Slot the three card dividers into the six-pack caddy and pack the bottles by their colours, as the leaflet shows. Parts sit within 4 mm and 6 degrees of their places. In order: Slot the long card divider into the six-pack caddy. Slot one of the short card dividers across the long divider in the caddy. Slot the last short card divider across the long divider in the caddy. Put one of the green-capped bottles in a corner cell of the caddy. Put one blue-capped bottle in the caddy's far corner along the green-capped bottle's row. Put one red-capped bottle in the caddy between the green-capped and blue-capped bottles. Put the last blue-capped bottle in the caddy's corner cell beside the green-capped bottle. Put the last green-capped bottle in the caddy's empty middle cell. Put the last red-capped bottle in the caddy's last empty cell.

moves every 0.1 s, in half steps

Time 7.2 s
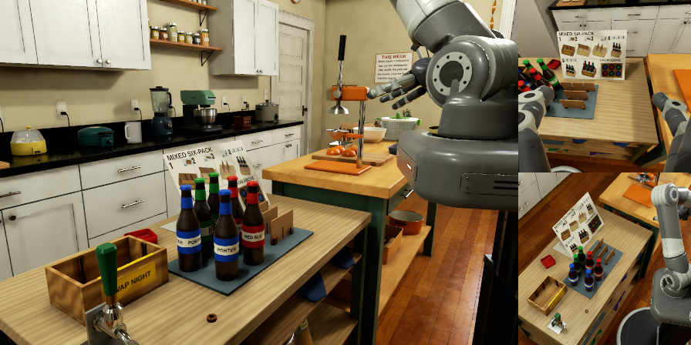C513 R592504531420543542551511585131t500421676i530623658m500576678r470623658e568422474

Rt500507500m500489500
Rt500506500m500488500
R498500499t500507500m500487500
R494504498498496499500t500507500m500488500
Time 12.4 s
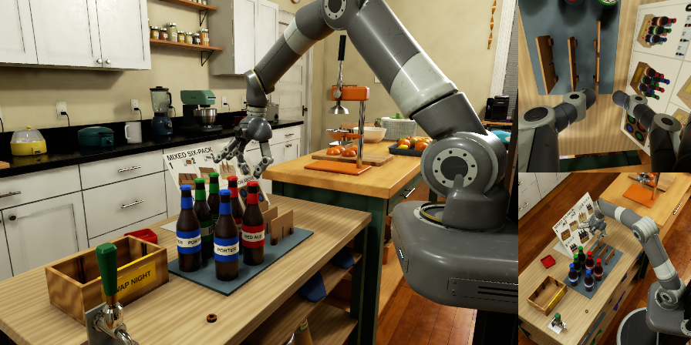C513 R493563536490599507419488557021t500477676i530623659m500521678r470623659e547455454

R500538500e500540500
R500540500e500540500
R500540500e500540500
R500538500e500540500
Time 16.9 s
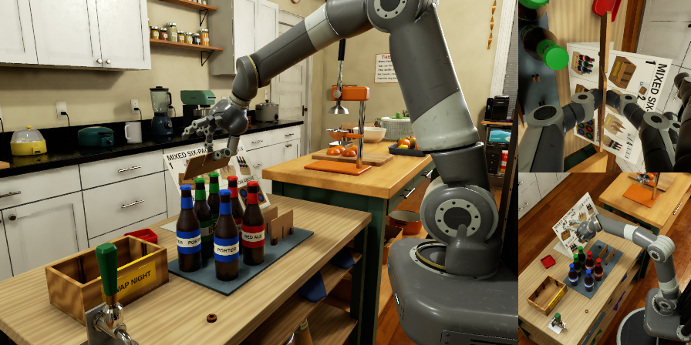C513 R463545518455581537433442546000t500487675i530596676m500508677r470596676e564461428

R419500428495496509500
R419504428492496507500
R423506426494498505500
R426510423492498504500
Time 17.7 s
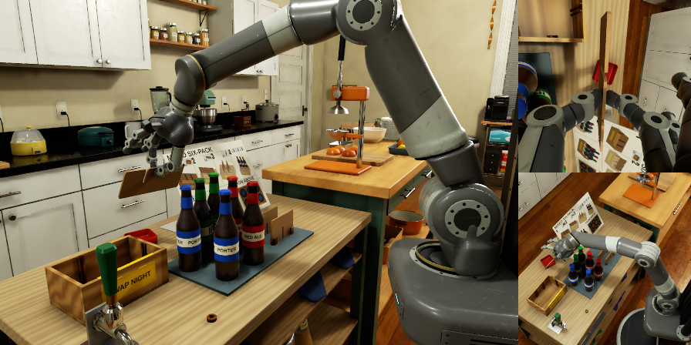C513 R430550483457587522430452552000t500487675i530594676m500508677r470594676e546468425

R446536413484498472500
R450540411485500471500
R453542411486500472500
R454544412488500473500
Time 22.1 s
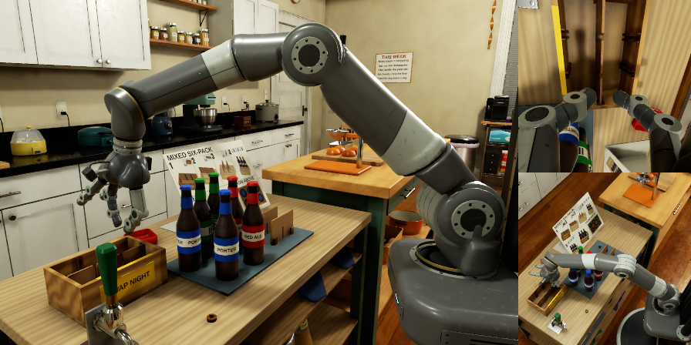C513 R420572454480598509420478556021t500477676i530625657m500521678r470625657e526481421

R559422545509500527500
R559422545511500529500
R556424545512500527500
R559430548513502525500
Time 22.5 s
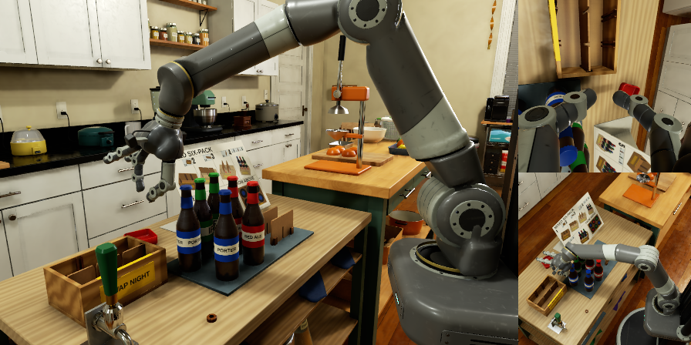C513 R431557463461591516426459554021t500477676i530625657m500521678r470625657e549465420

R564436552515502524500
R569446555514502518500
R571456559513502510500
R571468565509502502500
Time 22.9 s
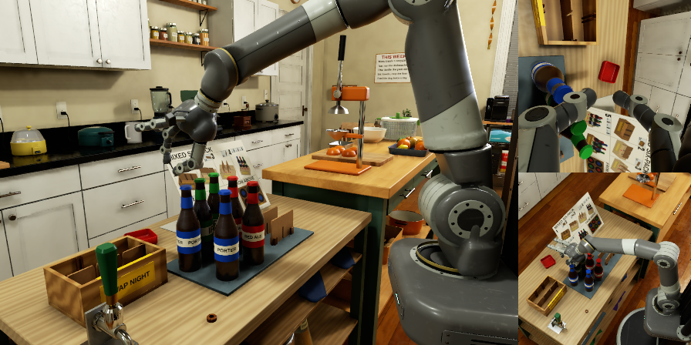C513 R447542477447581526435441549021t500477676i530625657m500521678r470625657e569458418

R576478566508502496500
R577490567509504495500
R577502567509504495500
R577514567508502493500
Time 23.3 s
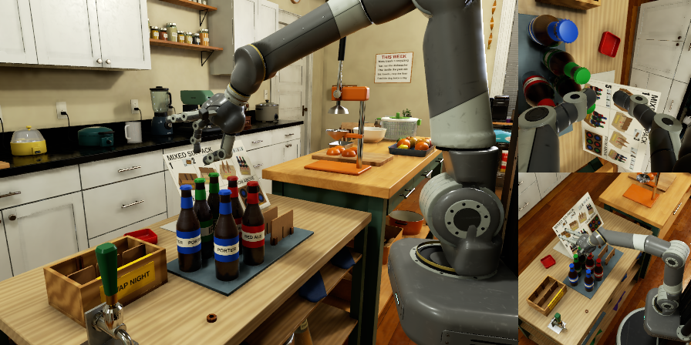C513 R462540490449580532435440547021t500477676i530625657m500521678r470625657e579457418

R576524568505502491500
R570536564501504486500
R566548561496504479500
R562556558488502476500
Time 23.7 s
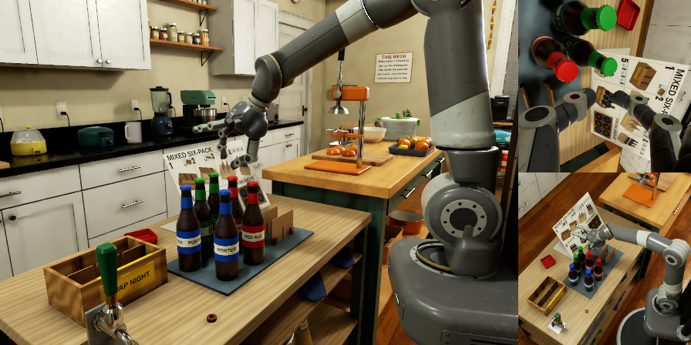C513 R480548506458584534430446547021t500477676i530625657m500521678r470625657e578457420

R559564555484502475500
R554570554482502474500
R552572550479500474500
R552572550478500476500
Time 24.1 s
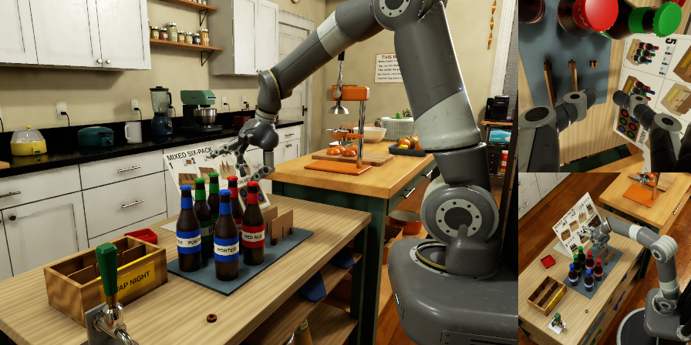C513 R493563518476595521422468553021t500477676i530625657m500521678r470625657e565461430

R554572551480502480500
R552570550482500484500
R547566544485500486500
R532556530
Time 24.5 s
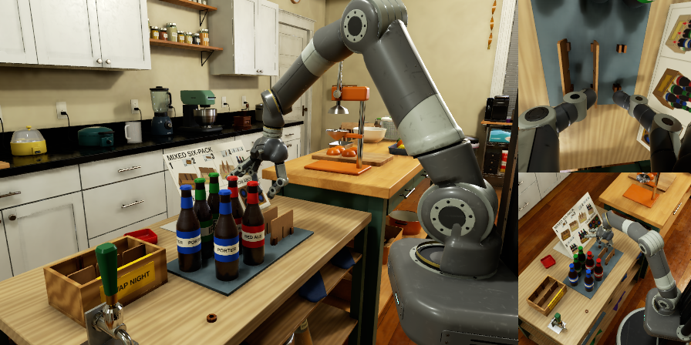C513 R504577527488599509419485556021t500477676i530625657m500521678r470625657e554469444

R516544515498500499500
R509522505500500500500
R503506502
hold
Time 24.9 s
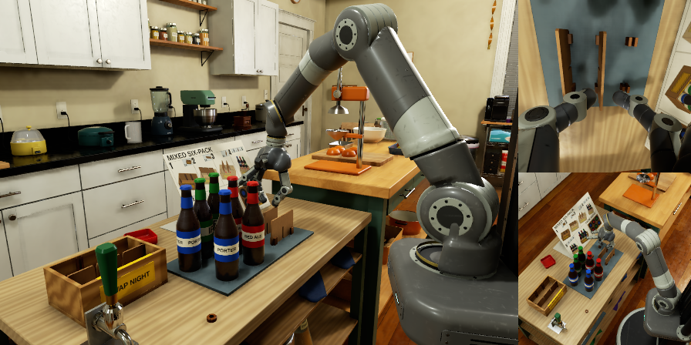C513 R507585530490599506419488557021t500477676i530625657m500521678r470625657e553471447

hold
hold
R500508500
R500516500
R500524500
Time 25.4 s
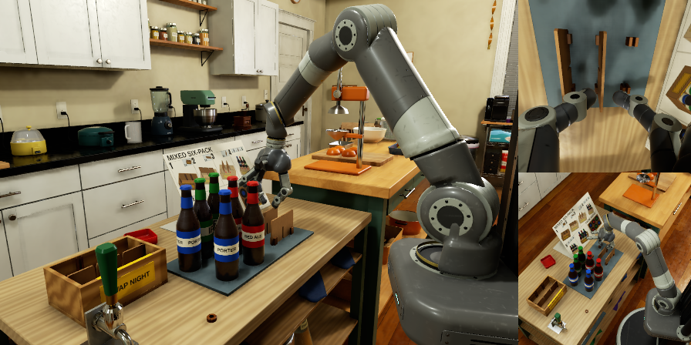C513 R507586530490599507419488557021t500477676i530625657m500521678r470625657e552471448

R500528500t500504500m500496500
R500528500t500505500m500495500
R500526497t500505500m500495500
R500520497t500505500m500495500
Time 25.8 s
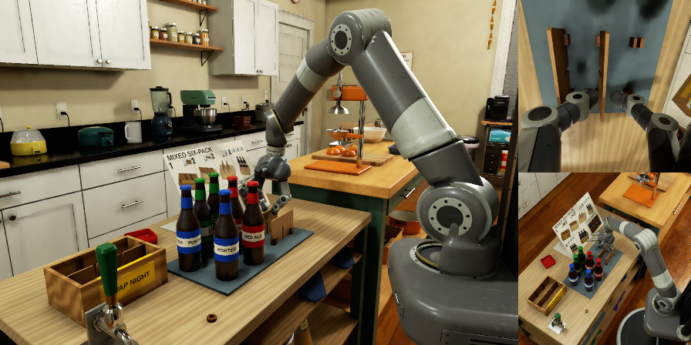C513 R507592530490599507419488557013t500481676i530625657m500517678r470625657e551473449

R500512500t500505500m500495500
R500508500t500505500m500495500
Rt500505500m500495500
R500502500t500505500m500495500
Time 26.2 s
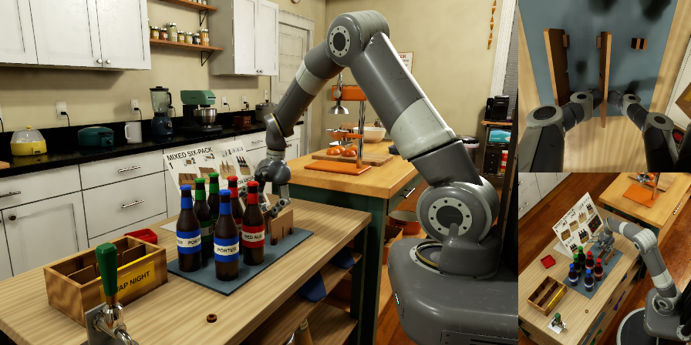C513 R507595530490599507419488557003t500486676i530625657m500512678r470625657e550474450

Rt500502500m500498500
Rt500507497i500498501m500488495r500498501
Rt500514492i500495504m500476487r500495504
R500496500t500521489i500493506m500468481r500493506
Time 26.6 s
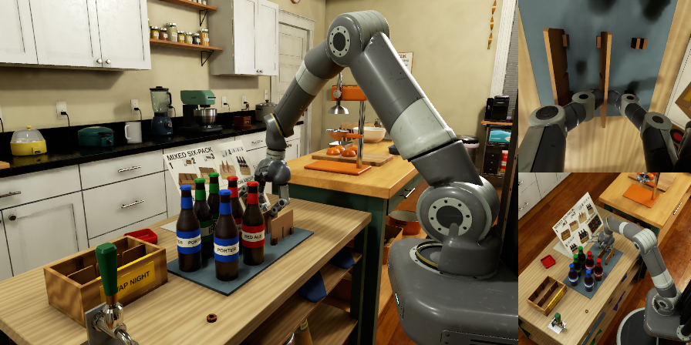C513 R507595530490599507419488557000t500488676i530622659m500510678r470622659e550474450

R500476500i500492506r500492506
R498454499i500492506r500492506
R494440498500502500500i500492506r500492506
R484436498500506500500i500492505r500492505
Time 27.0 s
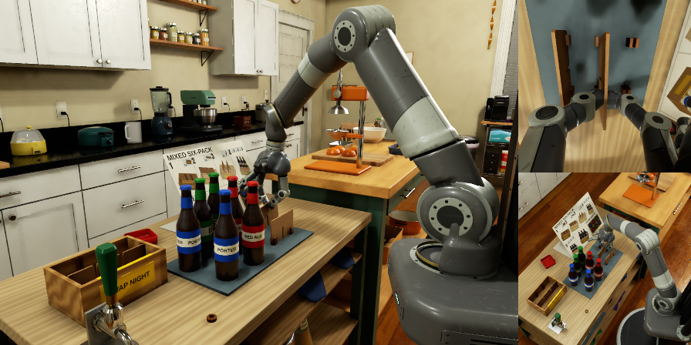C513 R507588530490599507419488557000t500489675i530614665m500509677r470614665e552471447

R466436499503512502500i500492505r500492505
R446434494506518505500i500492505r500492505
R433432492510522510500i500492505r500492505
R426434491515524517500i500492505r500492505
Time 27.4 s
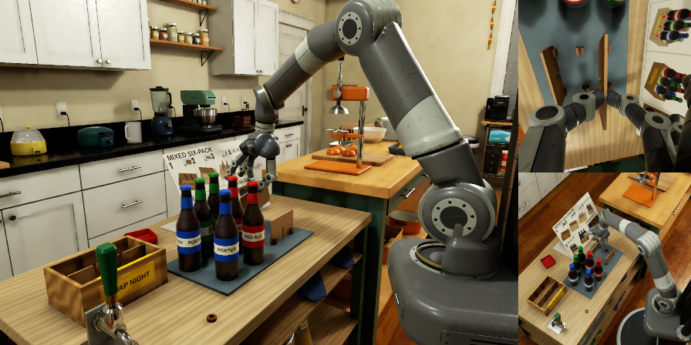C513 R496571529487598513428481566000t500489675i530604672m500509677r470604672e553468441

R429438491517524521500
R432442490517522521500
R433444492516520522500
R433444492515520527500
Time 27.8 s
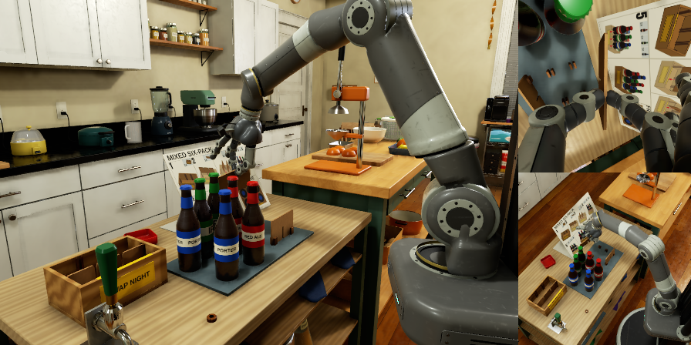C513 R480558528475593528445462574000t500489675i530598675m500509677r470598675e554465433

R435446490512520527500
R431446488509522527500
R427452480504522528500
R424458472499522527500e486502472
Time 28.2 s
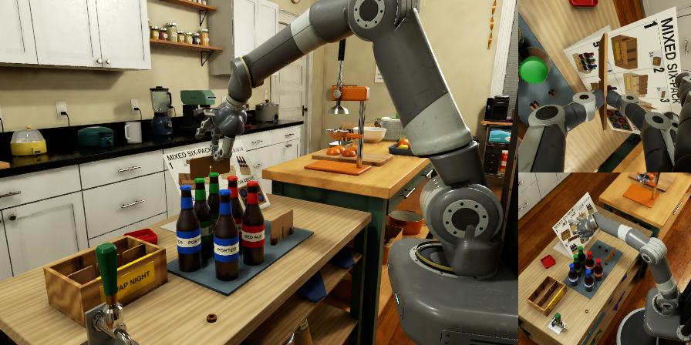C513 R464546525463584539467449579000t500489675i530598675m500509677r470598675e555464427

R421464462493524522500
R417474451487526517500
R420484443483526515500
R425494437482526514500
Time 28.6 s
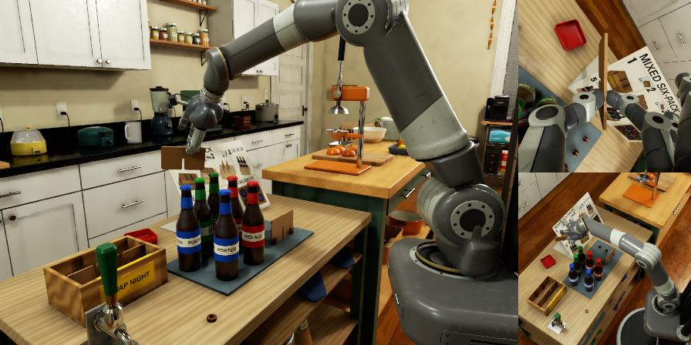C513 R448540516459582540489452587000t500489675i530598675m500509677r470598675e547467422

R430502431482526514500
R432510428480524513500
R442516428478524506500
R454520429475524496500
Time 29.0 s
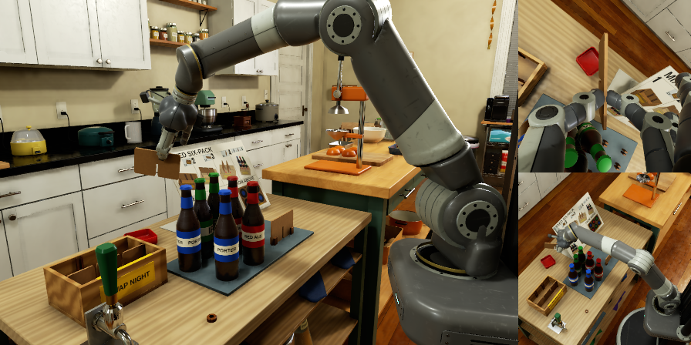C513 R432542499460585534513468594000t500489675i530598675m500509677r470598675e539471417

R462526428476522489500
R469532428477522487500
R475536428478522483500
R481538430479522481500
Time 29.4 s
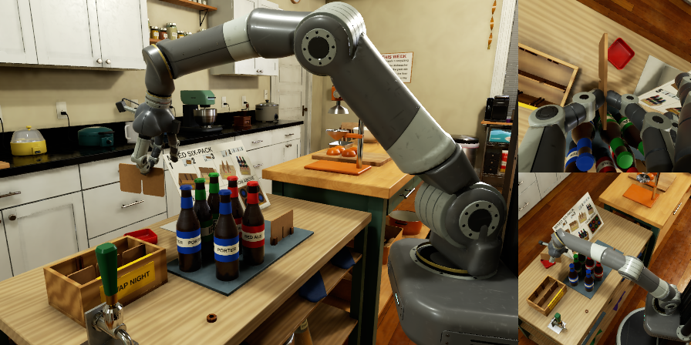C513 R425547484472592526526481595000t500489675i530598675m500509677r470598675e527479414

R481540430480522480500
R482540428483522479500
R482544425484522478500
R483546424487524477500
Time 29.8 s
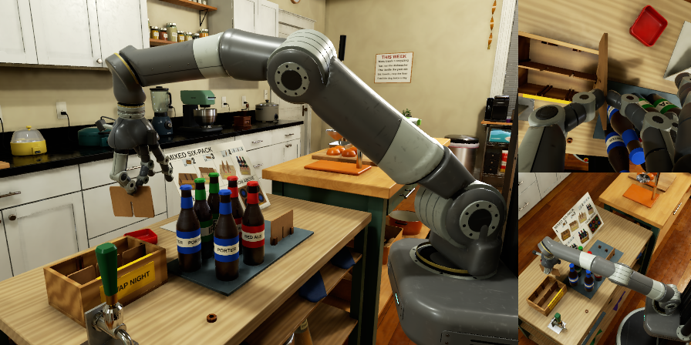C513 R421557466493599515542489590000t500489675i530598675m500509677r470598675e516491413

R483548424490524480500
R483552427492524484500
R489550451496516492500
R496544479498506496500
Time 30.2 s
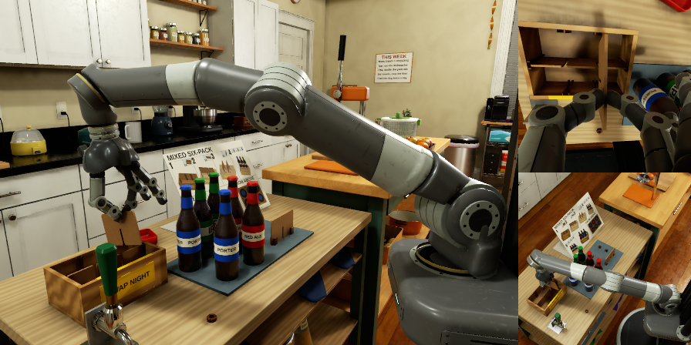C513 R418567452506599511555488583000t500489675i530598675m500509677r470598675e507503411

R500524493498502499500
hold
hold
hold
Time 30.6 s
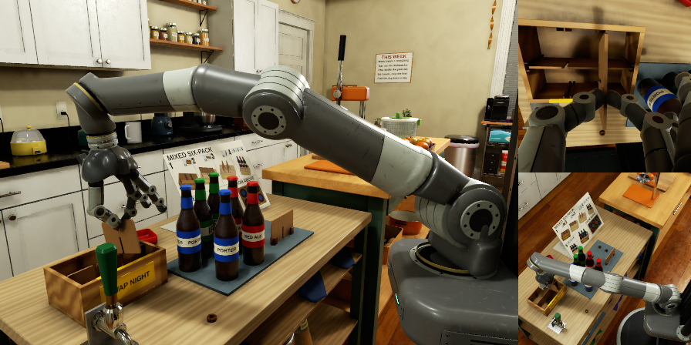C513 R418572450507599510556488582000t500489675i530598675m500509677r470598675e507505410

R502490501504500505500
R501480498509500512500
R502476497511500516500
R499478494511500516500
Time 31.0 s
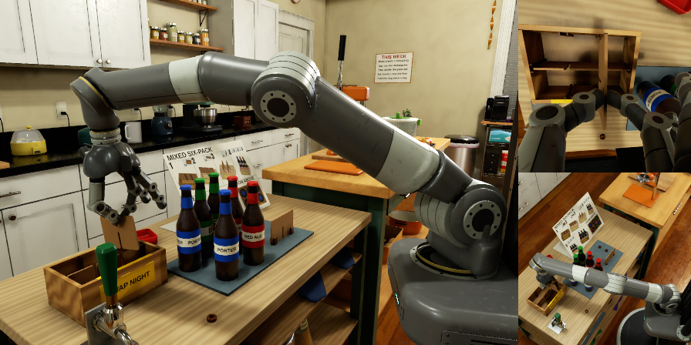C513 R418568450499599515557488581000t500489675i530598675m500509677r470598675e511498405

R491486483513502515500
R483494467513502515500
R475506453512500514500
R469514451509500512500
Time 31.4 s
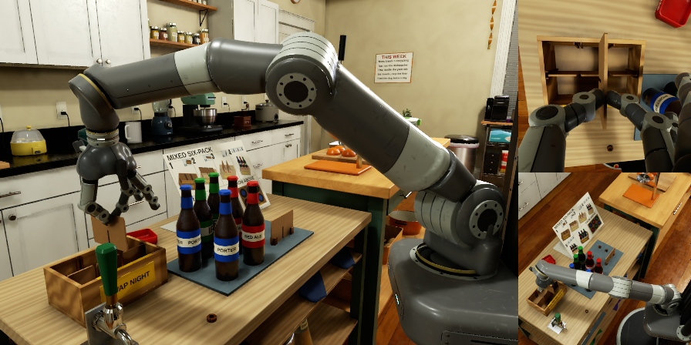C513 R415567445490597522559488580000t500489675i530598675m500509677r470598675e516493396

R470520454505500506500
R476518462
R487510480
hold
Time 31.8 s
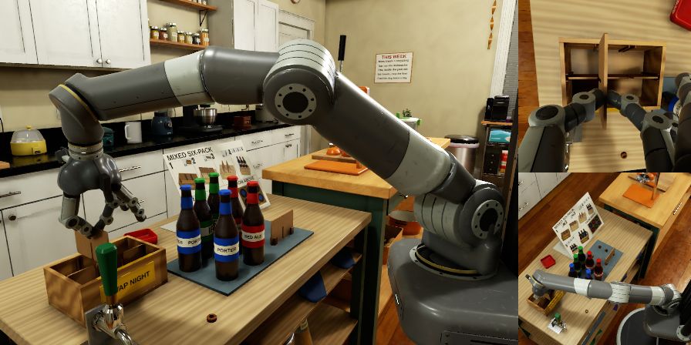C513 R409571436486596526560487579000t500489675i530598675m500509677r470598675e514497392

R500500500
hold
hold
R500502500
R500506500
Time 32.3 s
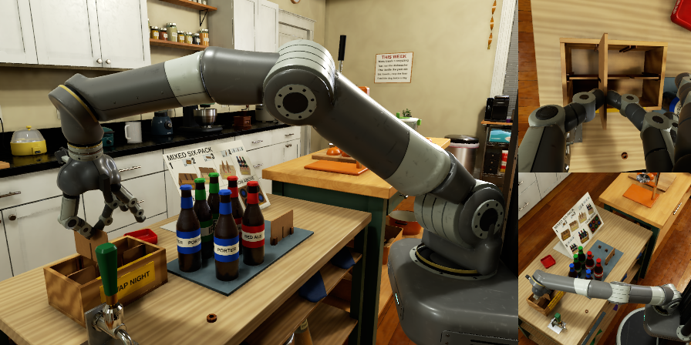C513 R409571436486596525560488579000t500489675i530598675m500509677r470598675e514497392

R500510500
R499512502
R500514503
R502518501
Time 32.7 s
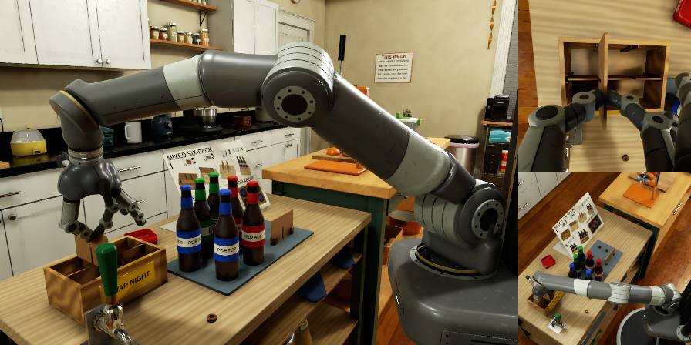C513 R409574436486596525560488579000t500489675i530598675m500509677r470598675e514497392

R501524498
R500530500
R500538500
R500542500
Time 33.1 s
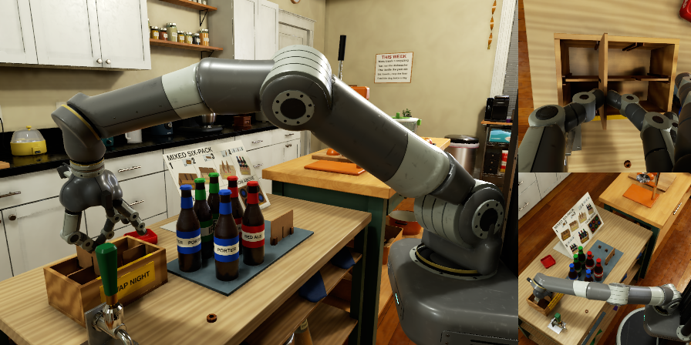C513 R409580436486596525560488579000t500489675i530598675m500509677r470598675e513499391

R500544500
R500544500
R500538500
R501532498
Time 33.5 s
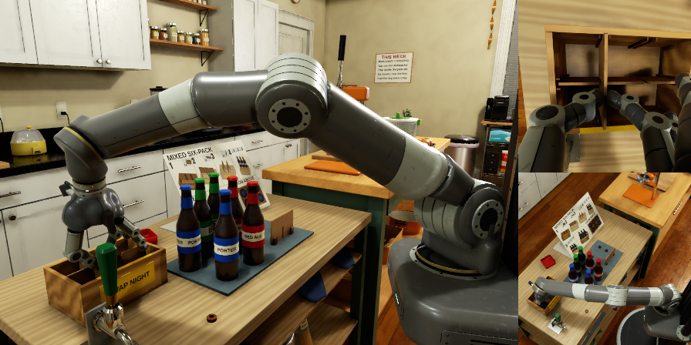C513 R409590436486596525560488579000t500489675i530598675m500510677r470598675e511502390

R500524500
R500514500t500515493m500476487
R500508500t500505498m500491497
R500504500t500499500m500501500
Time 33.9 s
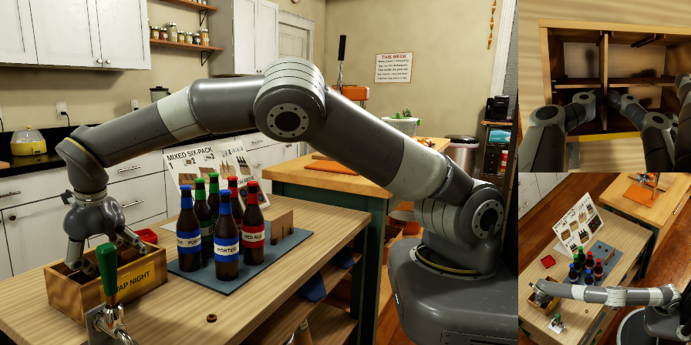C513 R409594436486596525560488579000t500489675i530598675m500510678r470598675e510503390

R500502500t500498500m500502500
Rt500497500m500503500
Rt500496500m500503500
Rt500491500i500513492m500507500r500513492
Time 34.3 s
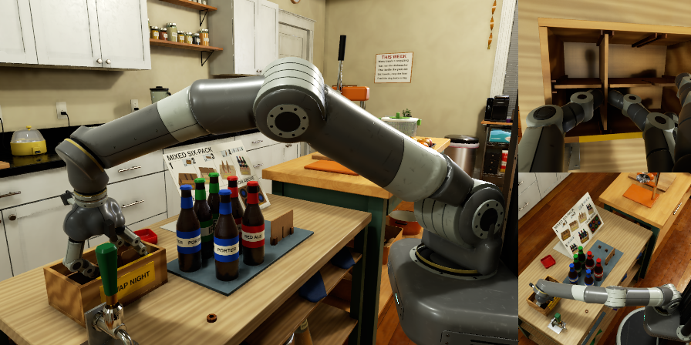C513 R409594436486596525560488579003t500486675i530598675m500513678r470598675e510503390

Rt500493500i500519487r500519487
Ri500520487r500520487
R500494500i500515489r500515489
R502472501i500509493r500509493
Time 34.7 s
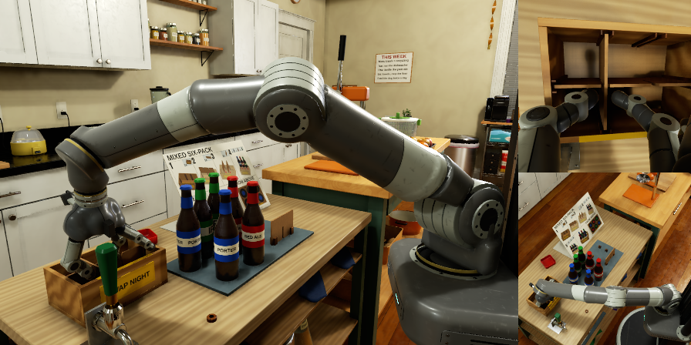C513 R409594436486596525560488579017t500479675i530620661m500519678r470620661e510503390

R505448506500498500500t500498501i500504496m500502500r500504496
R516430525498490499500i500505496r500505496
R528424542498484496500
R537424556498480496500t500499500
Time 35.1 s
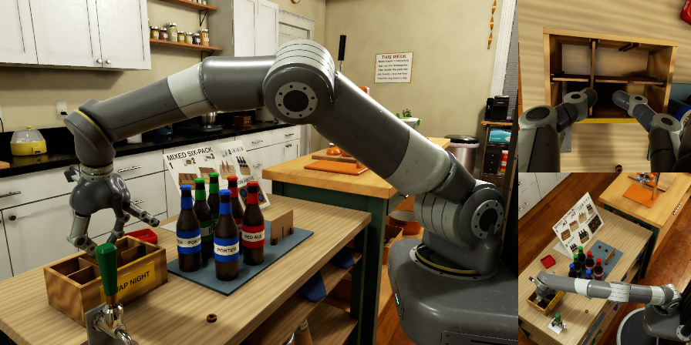C513 R411582439485596524555488582020t500478676i530622659m500521678r470622659e515495394

R541428562498478496500i500501499r500501499
R544428564498476496500
R544428564499476494500
R544428564499476494500
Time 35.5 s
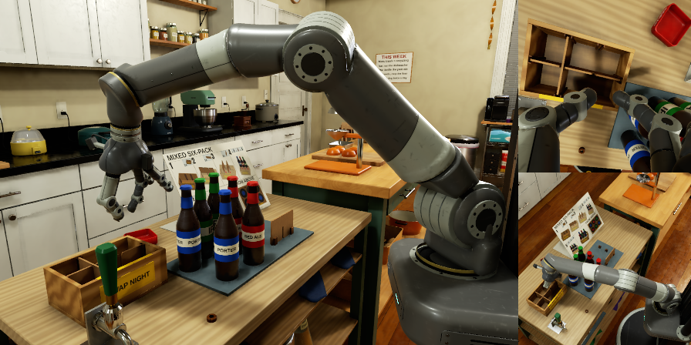C513 R421566453484596520539487591021t500477676i530625657m500521678r470625657e523483403

R542430563498476496500
R546432565498476496500
R552436567498476493500
R556444568498474493500
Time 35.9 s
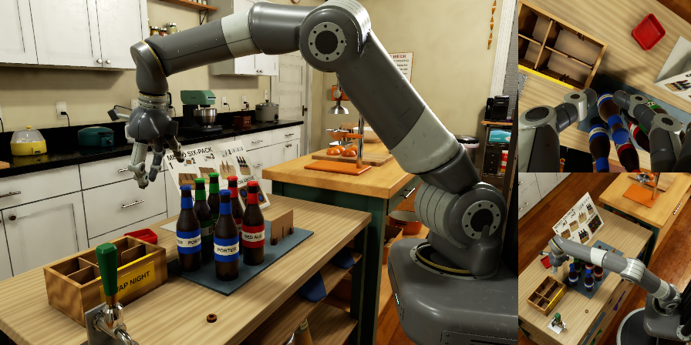C513 R432548469483597516518487597021t500477676i530625657m500521678r470625657e531476412

R562454568499472494500
R570464569499470494500
R575474570499468494500
R578486570500468493500
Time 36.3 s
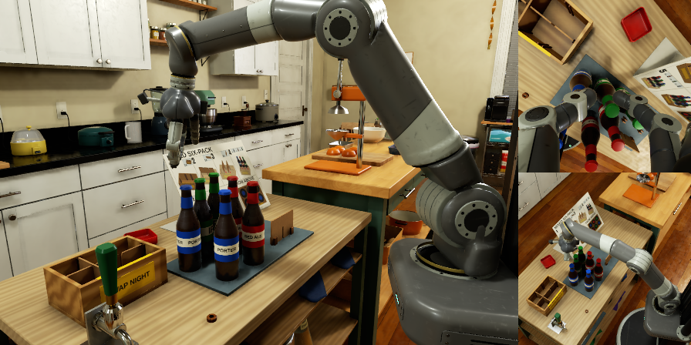C513 R447540484484598511495488599021t500477676i530624657m500521678r470625657e540471420

R580494567500470493500
R582502561502470494500
R583512559502468494500
R586522556502468494500
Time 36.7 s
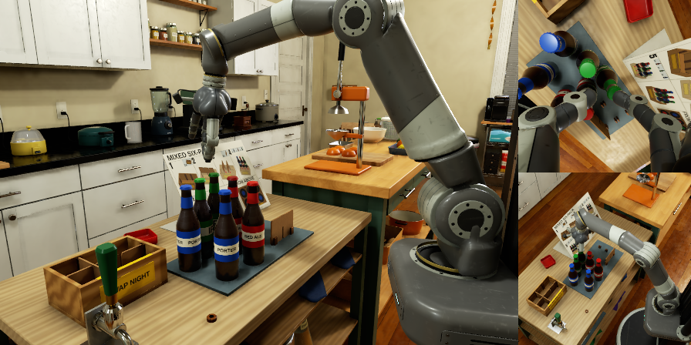C513 R466541498485599509470487594021t500477676i530624657m500521678r470625657e548467425

R585532553502470494500
R583542546502472494500
R581550539502474494500
R577558534502474494500
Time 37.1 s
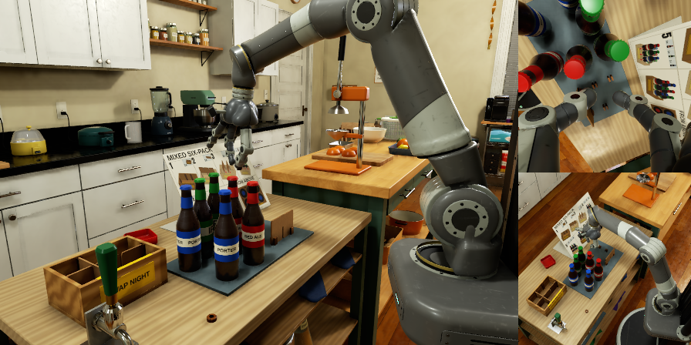C513 R484550509487599507449487585021t500477676i530624657m500521678r470624657e555464429

R577564531502474497500
R576566528502476497500
R575566527504476495500
R573568526504476495500
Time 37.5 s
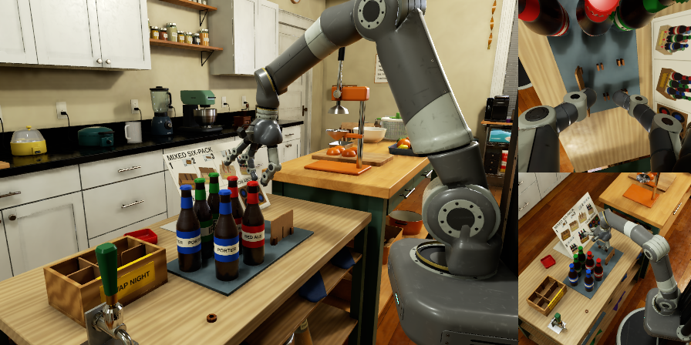C513 R501564515489599507433488573021t500477676i530624657m500521678r470624657e559463432

R572568525502476497500
R572566525502478497500
R566560523502480497500e497506518
R543552516502486497500
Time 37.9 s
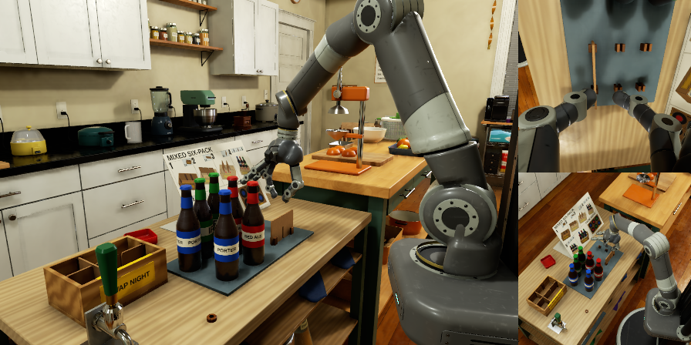C513 R517579521490599506421488560021t500477676i530624657m500521678r470624657e560464437

R521540509501494498500
R508520503
hold
hold
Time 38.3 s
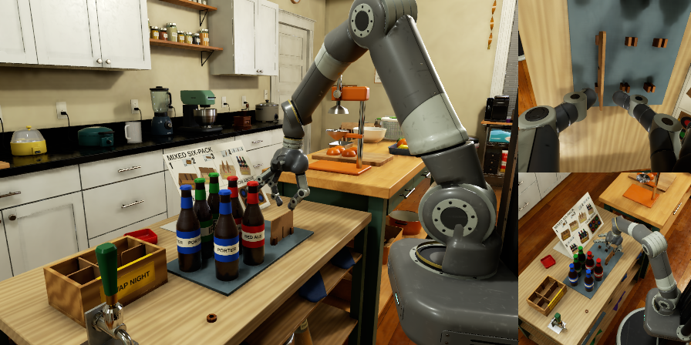C513 R520585522490599506419488557021t500477676i530624657m500521678r470624657e558466439

hold
R500508500
R500516500
R500524500
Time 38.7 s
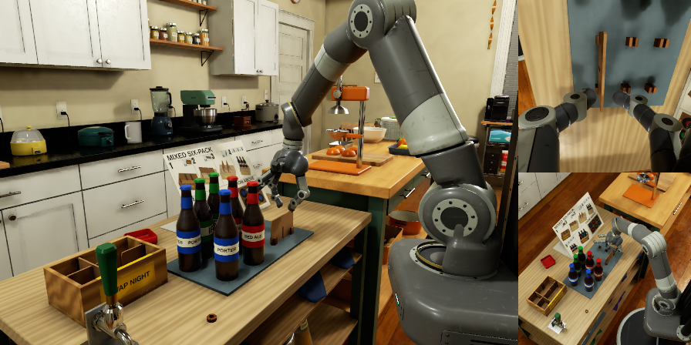C513 R520586522490599506419488557021t500477676i530624657m500521678r470624657e558466439

R500528500t500504500m500496500
R500528500t500505500m500495500
R500526500t500505500m500495500
R501520498t500505500m500495500
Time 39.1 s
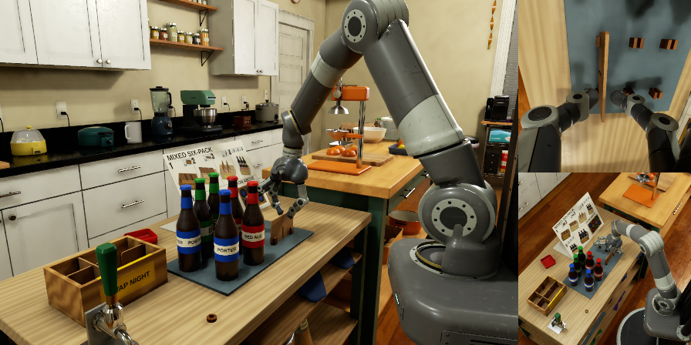C513 R520592522490599506419489557013t500481676i530624657m500517678r470624657e555468442

R501512498t500505500m500495500
R500506500t500505500m500495500
R499504502t500505500m500495500
Rt500505500m500495500
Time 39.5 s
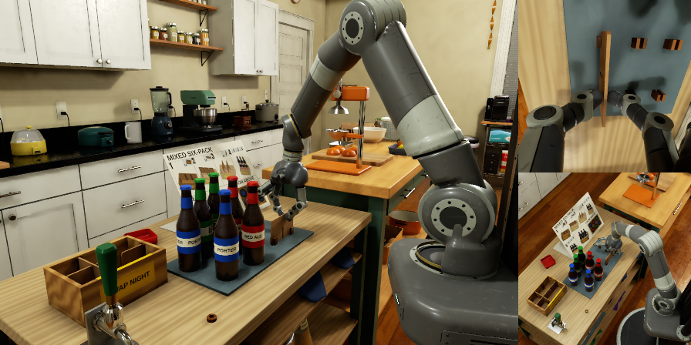C513 R520594522490599506419488557003t500486676i530624657m500512678r470624657e555468442

Rt500501500m500499500
Rt500507496i500497502m500487494r500497502
Rt500515492i500494505m500476487r500494505
R500496500t500521489i500493506m500468481r500493506
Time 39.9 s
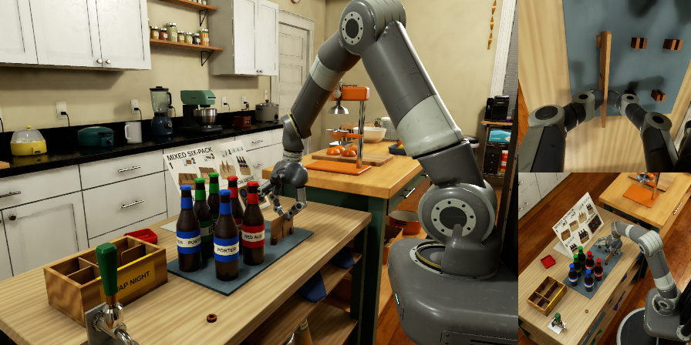C513 R520595522490599506419488557000t500488675i530622659m500510678r470622659e555468442

R501476498i500492506m500469482r500492506
R498454499i500492506r500492506
R497440498500498500500i500492506r500492506
R495434496500496500500i500492505r500492505
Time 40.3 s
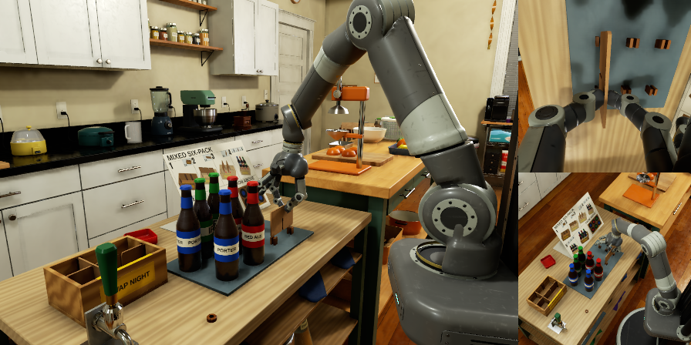C513 R519586521490599507418488557000t500489675i530613667m500510677r470613667e558466439

R489424494503494502500i500492505r500492505
R484414488508492503500i500492505r500492505
R478406483514488508500i500492505r500492505
R475400481520484513500i500492504r500492504
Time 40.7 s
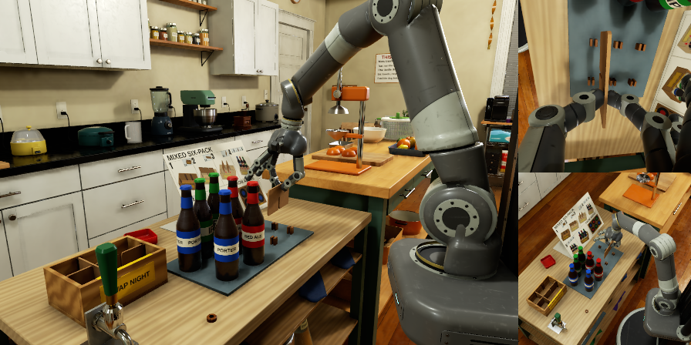C513 R516567519486598512416481550000t500489675i530603673m500510677r470603673e568460430

R473400479523484515500
R471400478525486517500
R470404477525484517500i500497501r500497501
R467410474525482517500
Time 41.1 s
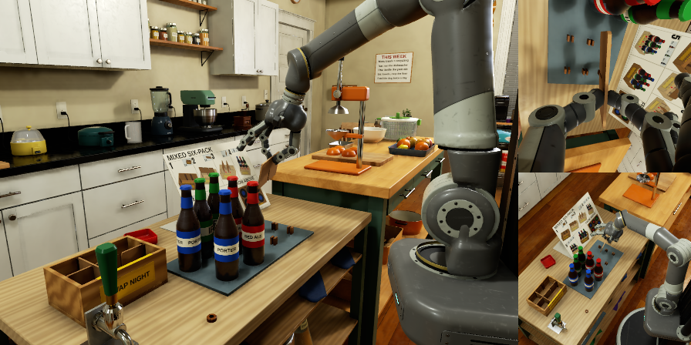C513 R509545515471592528414462534000t500489675i530597675m500510677r470597675e586456419

R455418470525480517500
R444428465522476514500
R430442456515472509500
R421456452512470504500
